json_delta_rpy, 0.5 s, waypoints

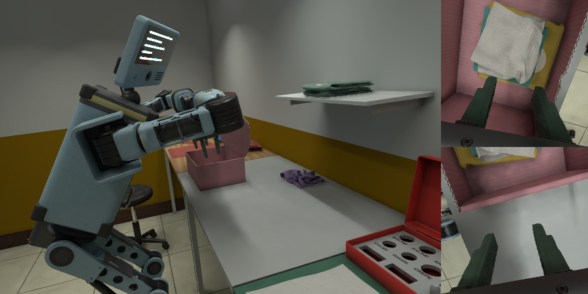R 415 -19 172, 13 6 -99, 99 -2 12, 43. L 413 171 171, 14 -5 -99, -99 0 -14, 42. Base. Camera 158 -1106 466, 25 94 -24, 95 -28 -10

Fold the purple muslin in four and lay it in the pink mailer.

{"right": {"position": {"x": 0.1, "y": -0.1, "z": -0.1}, "rotation": {"roll": 0.5, "pitch": 0.3, "yaw": 0.0}}, "left": {"position": {"x": 0.0, "y": -0.2, "z": 0.0}}, "base": {"forward": 0.0, "left": -44.0, "turn_left": 0.1}}
